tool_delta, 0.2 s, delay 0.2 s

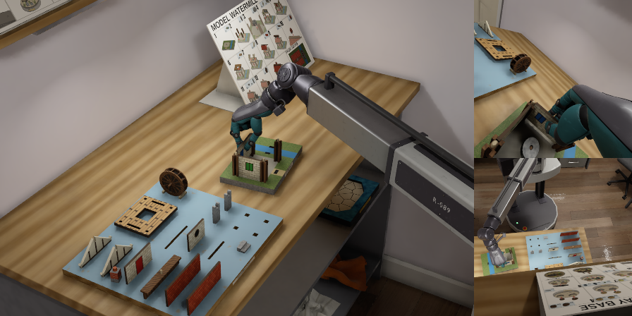R 4 1023 1579, -7 99 -9, -96 -5 28, 0, tips 15 41 121, 23 58 122, 6 55 122, -8 29 64, -17 31 56. Base. Camera 1954, -1 56 83, 100 2 0

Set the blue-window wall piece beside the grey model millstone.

R499500511500500500499t501513494i499496499m500492496r500500499l500500501 B500500500
